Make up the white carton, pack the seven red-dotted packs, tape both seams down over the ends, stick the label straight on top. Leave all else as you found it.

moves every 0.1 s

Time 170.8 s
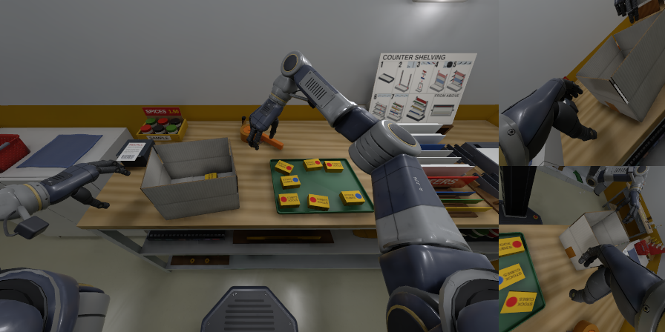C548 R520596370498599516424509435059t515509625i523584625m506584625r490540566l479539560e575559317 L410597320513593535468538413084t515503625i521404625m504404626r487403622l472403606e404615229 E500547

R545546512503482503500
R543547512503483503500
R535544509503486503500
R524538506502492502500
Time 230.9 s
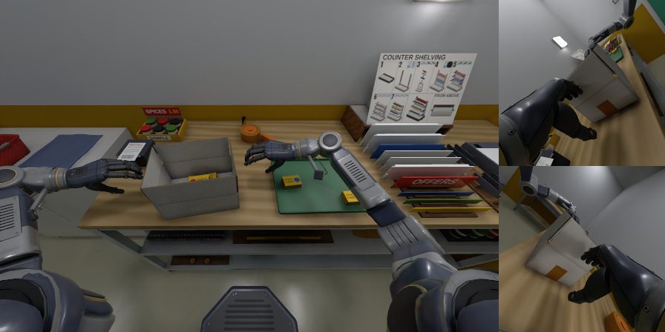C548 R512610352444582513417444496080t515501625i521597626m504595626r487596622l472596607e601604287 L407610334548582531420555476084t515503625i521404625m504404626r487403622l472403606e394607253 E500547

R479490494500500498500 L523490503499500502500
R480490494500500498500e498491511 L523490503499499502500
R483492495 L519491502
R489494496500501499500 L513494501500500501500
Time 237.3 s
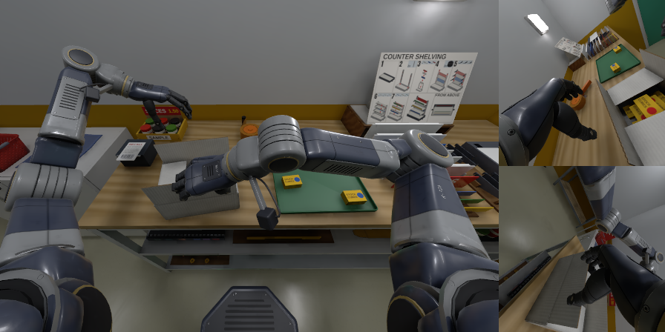C548 R477588309478591534404485478083t515498625i521596625m504596625r488596622l473595607e587562313 L443578373528596507407529478083t515503625i521404625m504404625r487404622l472403606e403571300 E500547

R489550501 L508536498
R490549501e494526498 L508535498e500520493
R491548501500500500500e494525497 L509533496
R491545503e494526496 L509529492501500501500
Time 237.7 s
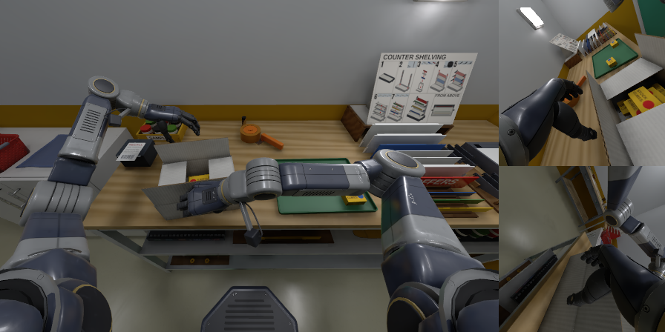C548 R473611310478592534404485478083t515498625i521596625m504596625r488596622l473595607e585575312 L447594373528596507407529478083t515503625i521404625m504404625r487404622l472403606e403581296 E500547

R494532506 L508518482502503503500
R498517508 L508508472502506506500
R500507505 L509508466503507510500
R501501501 L509513466503507513500i501500500
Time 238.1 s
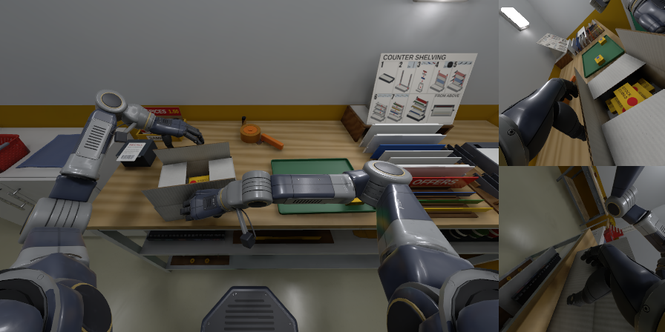C548 R470621312478592533404485477083t515498625i521596625m504596625r488596622l475596606e584581311 L450601363520598509403521485083t513502624i519404625m504404625r487404622l472403606e400588290 E500547

Rl497501500 L508522471500504514500
Rl496501500 L507528478498501513500t504501500
Rl495501500 L504525487498500509500t506501500i503502501e498505494
R500497502 L501515497498499504500t508501500i503503501
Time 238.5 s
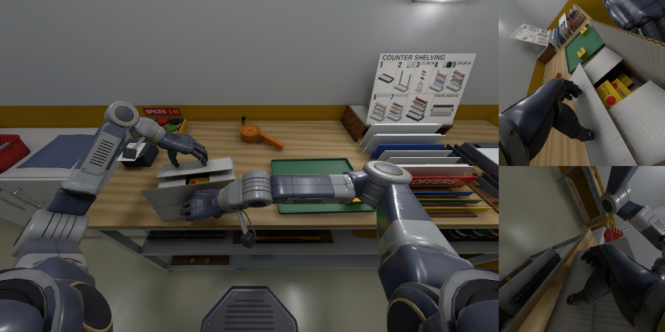C548 R470621312478591534404485477083t515498625i521596625m504596625r488596622l475597606e583581312 L452610354503600509401504488084t510502624i520403625m504404625r487404622l472403606e398592286 E500547

R500490501l495501500 L497498511499500497500t509501500
R501482500l494500500 L493487526501499491500t509501501
R501476500 L491497536500495491500t505500500i499500500
R500475501 L492514537498491493500t502499500
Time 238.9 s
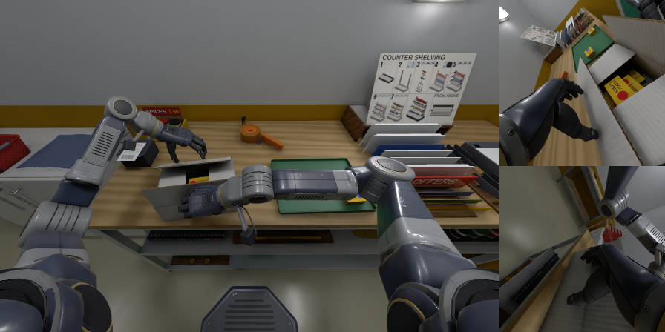C548 R471615312478592534404485477083t515498625i521596625m504596625r488596622l472597606e583578313 L450608364511599509402512485084t518504624i522405626m504404625r487404622l472403606e401589291 E500547

R500481505499501498500l496501500 L496526522498492496500
R499488511497501496500l496502499e494483506 L500529505500495499500t498500500e503512495
R498490522494500493500l497500500 L501519498t497500500
R496491533492500489500l497499500 L500507498t498500500
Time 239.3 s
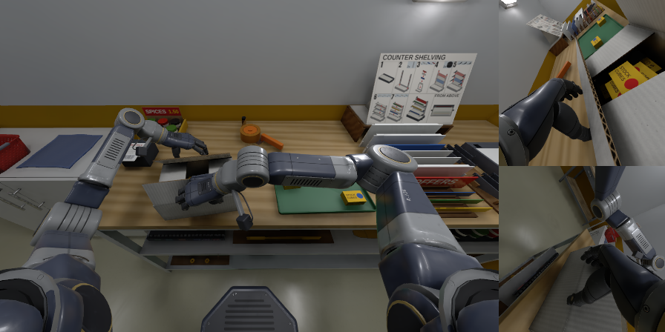C548 R470609317484594529403491477083t515498625i521596625m504596625r488596622l474597606e580571315 L449618369513599508404515478083t513502624i521405626m504404625r487404622l472403606e403593291 E500547

R494493540491500487500
R493496544492501487500 L501503499499500499500t506500501
R492503541493502489500r494499500l495503499 Lt509500501i501499500
R493510532494502491500l500503498e471495504 L501502498t510499501
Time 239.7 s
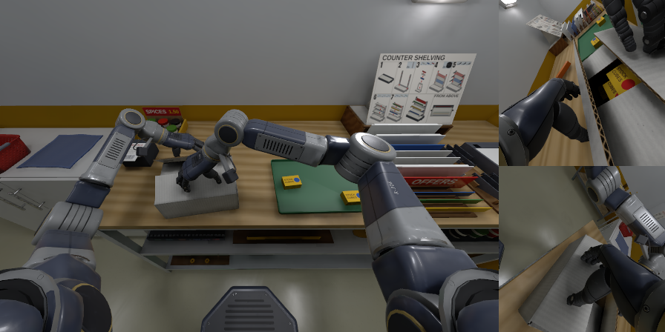C548 R467608332501599517403505475083t515498625i521596625m506597624r489597621l470594608e567566319 L449619370513599508404515478084t510503624i520404625m504404625r487404622l472403606e403593291 E500547

R497510520496501493500m498499501r497499500l502503499 L501500497t510499501i501499500
R500504508499501496500r500500501 L501495498t510499501i501500500
R506493490503502501500r501500500l502499500 L501478500t510499501i501500500
R512483476505502506500m498499501r501500500l501500500 L499460500t509499501
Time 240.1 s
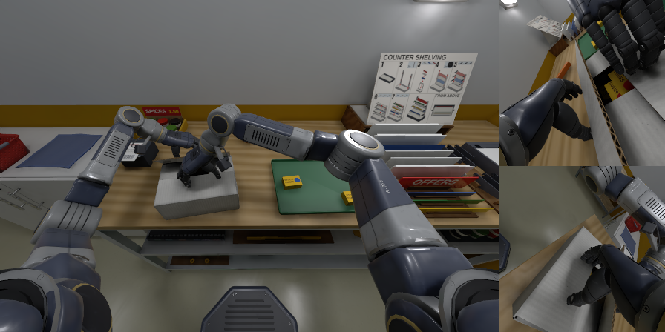C548 R467608336505599515403508476083t515498625i521596625m504596625r487597622l472597606e564565318 L449615369514599507404515478083t518502625i521404626m504404625r487404622l472403606e403591291 E500547

R519478473505501507500 L493455493501501500500
R525476481504501506500m500499501l500500501e534492494 L487460484502504501500t499500500e488481498
R529477490503501504500m501500500l500499500 L480465475502506501500t494501499e484484491
R530478496502500503500 L477470470501507500500
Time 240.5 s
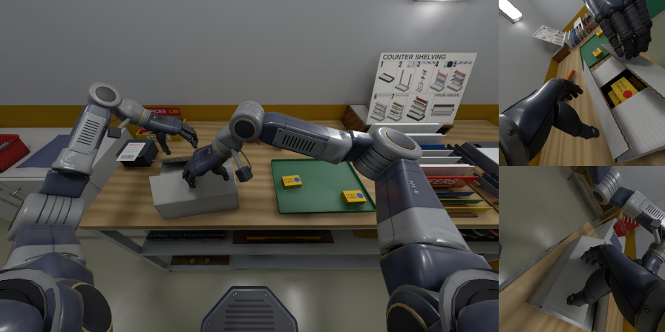C548 R476598328495598521402500478083t515498625i521596625m503595626r488597622l473595607e579562316 L442597364513599509402515484083t519502625i521404626m504404625r487404622l472403606e398583290 E500547

R525482498502500502500l499502499 L481477474501506500500
R518488499501500501500 L487484481501504501500t498500500
R510494499500500501500 L494492490
hold
